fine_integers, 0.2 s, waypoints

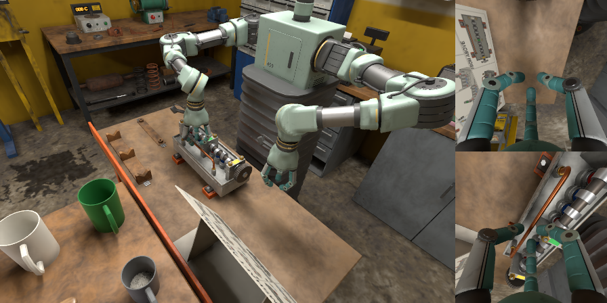R 477 -32 182, 0 0 -100, -100 0 0, 23, tips 0 -22 146, 15 10 145, -16 10 145. L 402 311 199, -1 0 -100, -85 -53 0, 25, tips 0 20 147, 18 -10 146, -18 -10 147. Base. Camera 885 609 780, -50 -57 -65, -77 63 5
47714,-3214,18217,22138,-22220,3,2303,0,-2192,14613,1498,994,14543,-1599,957,14518,40156,31066,19920,27478,-15227,-154,2457,0,2000,14659,1777,-1034,14641,-1755,-1019,14690,0,0,0

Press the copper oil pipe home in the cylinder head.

46955,-5499,21453,22149,-22221,-7,5026,0,-3459,14625,2827,1628,14621,-2777,1593,14593,39936,31045,20019,27484,-15266,-116,2458,0,2054,14643,1783,-1045,14637,-1749,-1005,14694,7,-11,-4
